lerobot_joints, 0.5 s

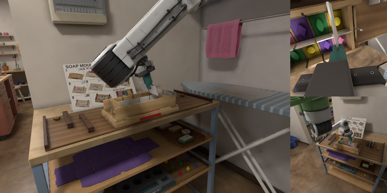R joints -66 49 85 106 -65 -91 -35, 737 -38 988, 4 -33 -94, -1 -94 33, 3. Torso joints 568. Base. Camera 25 407 1162, 83 -49 -26, -51 -86 -5
{"j1.pos": -65.9, "j2.pos": 48.5, "j3.pos": 85.2, "j4.pos": 106.3, "j5.pos": -65.1, "j6.pos": -91.2, "j7.pos": -35.3, "grip.pos": 3, "t1.pos": 568.3, "forward.pos": 0.0, "left.pos": 0.0, "turn_left.pos": 0.0}

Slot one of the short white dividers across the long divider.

{"j1.pos": -67.4, "j2.pos": 47.9, "j3.pos": 85.8, "j4.pos": 106.1, "j5.pos": -65.4, "j6.pos": -90.9, "j7.pos": -33.9, "grip.pos": 0, "t1.pos": 568.4, "forward.pos": 0.0, "left.pos": 0.0, "turn_left.pos": 0.0}
